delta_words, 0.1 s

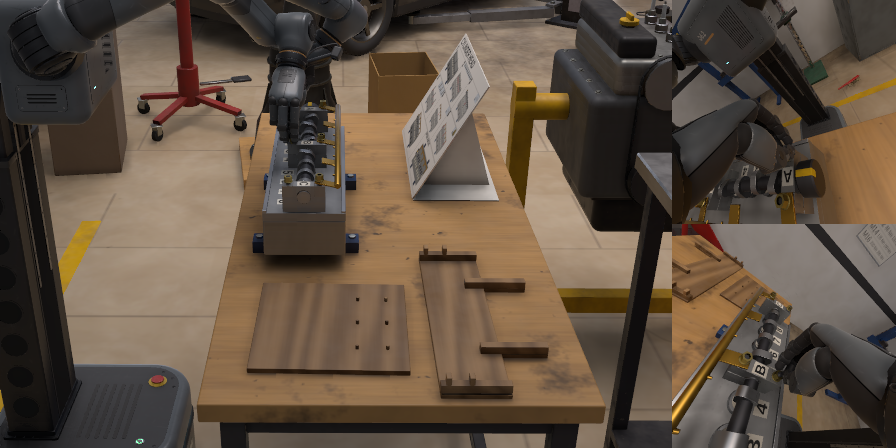R -88 680 1763, -2 100 -7, -18 -8 -98, 0, tips 9 48 118, 24 57 125, 6 59 124, -13 41 61. L -91 678 1979, -7 100 -3, 94 8 33, 0, tips 22 -41 121, 24 -57 124, 6 -58 123, -13 -41 62. Base. Camera 865, 0 45 89, 100 0 0

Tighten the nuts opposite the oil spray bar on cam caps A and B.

R right 5 down 2 away 1 tipaway 0 open 25t507475506i501511500m500508501r500499504 L right 3 down 3 near 1 tipaway 0 open 23t494516503i501493501m500492502r500501505 B500500500
